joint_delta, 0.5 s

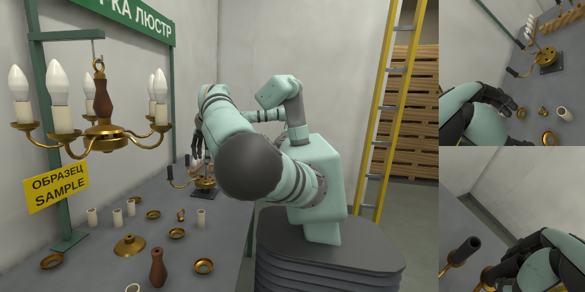R joints 82 126 -74 112 111 -110 139, 359 -606 179, 0 0 -100, -8 -100 0, 17, tips 12 23 104, 20 53 106, 5 52 104. L joints 126 97 -68 133 139 -80 49, 378 163 302, 0 0 -100, -71 70 0, 46, tips 13 -10 105, 20 -69 105, 5 -69 105. Torso joints 154. Base. Camera 170 772 498, 24 -94 -24, -97 -25 2

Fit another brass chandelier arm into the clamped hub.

R554558540617503553343485t502515495i498490497m500496498 L499500499500499501499501t500500500i500500500m500501500 B500500500
